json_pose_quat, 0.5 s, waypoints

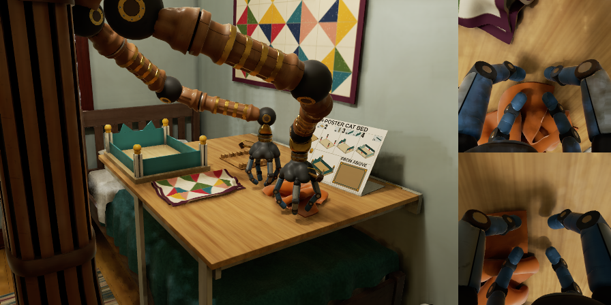R 714 -109 39, -1 0 -100, -71 70 1, 65, tips 0 -42 179, 42 0 179, 0 42 179, -42 0 179. L 768 164 38, -1 0 -100, 24 97 0, 48, tips 0 34 177, 33 0 177, 0 -33 177, -32 0 177. Base. Camera -214 -1116 645, 51 81 -29, 85 -53 2
{"right": {"position": [0.714, -0.109, 0.039], "rotation": [0.003, 0.384, -0.923, -0.001], "gripper": 0.065, "thumb": [0.000, -0.042, 0.179], "index": [0.042, 0.000, 0.179], "middle": [0.000, 0.042, 0.179], "ring": [-0.042, 0.000, 0.179]}, "left": {"position": [0.768, 0.164, 0.038], "rotation": [0.003, -0.119, -0.993, 0.000], "gripper": 0.048, "thumb": [0.000, 0.034, 0.177], "index": [0.033, 0.000, 0.177], "middle": [0.000, -0.033, 0.177], "ring": [-0.032, 0.000, 0.177]}, "base": [0.000, 0.000, 0.000]}

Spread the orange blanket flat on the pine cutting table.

{"right": {"position": [0.714, -0.110, 0.027], "rotation": [0.002, 0.384, -0.923, 0.000], "ring": [-0.043, 0.000, 0.179]}, "left": {"position": [0.768, 0.164, 0.027], "rotation": [0.000, -0.119, -0.993, 0.000], "gripper": 0.056, "thumb": [0.000, 0.038, 0.179], "index": [0.038, 0.000, 0.179], "middle": [0.000, -0.038, 0.179], "ring": [-0.037, 0.000, 0.179]}}
